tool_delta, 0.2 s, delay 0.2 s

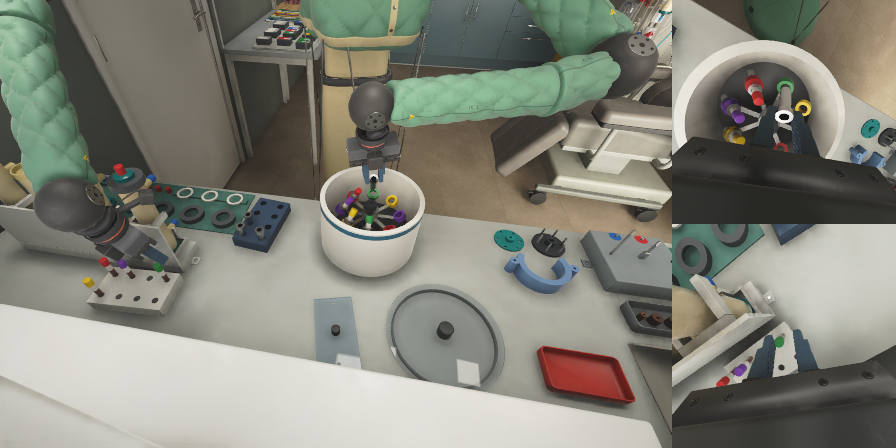R -392 539 423, 16 95 26, 86 0 -52, 26. L 96 469 615, 13 97 22, 99 -14 6, 23. Base. Camera 1429, 0 72 70, 100 -1 0

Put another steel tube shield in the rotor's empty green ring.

R491489508500499501500 L498501510500500500477 B500500500
